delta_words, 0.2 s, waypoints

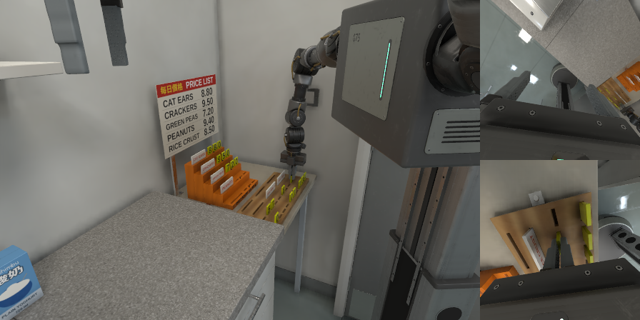R 236 591 1204, -1 100 0, 89 1 -46, 5. L -169 13 360, 0 100 0, -3 0 100, 110. Base. Camera 1435, -1 38 92, 100 2 0

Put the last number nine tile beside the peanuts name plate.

R up 1 tipaway 0 close 5 L right 0 B500500500
